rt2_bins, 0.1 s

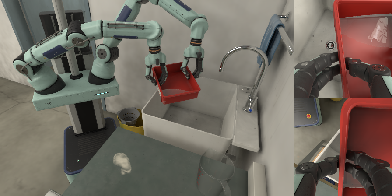R 380 439 188, 6 8 -99, 16 98 9, 0, tips 0 -10 176, 15 11 177, -15 11 178. L 413 632 204, 14 -12 -98, -18 -98 9, 0, tips 0 9 175, 15 -12 177, -15 -12 177. Camera 1196 73 713, -76 28 -58, 35 94 0

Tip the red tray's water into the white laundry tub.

0 120 134 127 134 139 127 255 128 128 128 128 128 128 128 128 128 122 134 130 135 139 126 255 128 128 128 128 128 128 128 128 128
